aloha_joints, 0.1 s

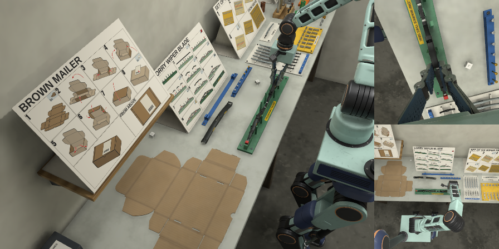R joints 87 40 55 119 -47 43 -92, 356 -281 934, 7 0 -100, 100 0 7, 14. Torso joints 401. Base. Camera 122 910 1926, 35 -58 -73, -89 -45 -7
[1.520, 0.698, 0.967, 2.080, -0.819, 0.742, -1.613, 0.10, 0.401, 0.000, 0.000, 0.000]

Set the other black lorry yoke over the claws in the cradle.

[1.457, 0.716, 0.945, 2.028, -0.810, 0.821, -1.600, 0.00, 0.401, 0.000, 0.000, 0.000]
